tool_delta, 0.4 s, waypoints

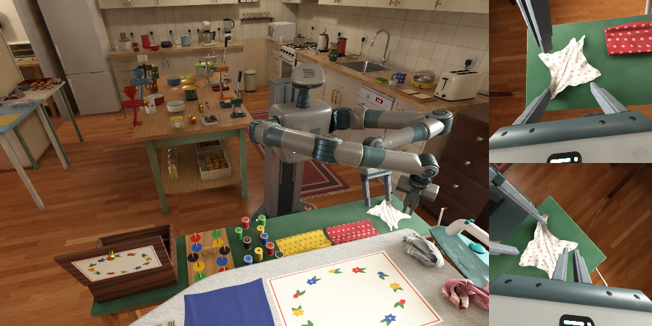R 664 786 832, 14 98 17, 79 -1 -61, 13. L 586 816 929, 13 91 -40, -95 0 -30, 101. Base. Camera 1633, -2 54 84, 100 3 0

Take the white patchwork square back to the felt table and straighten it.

R511501508491510533496 L499500502499499499500 B500500500
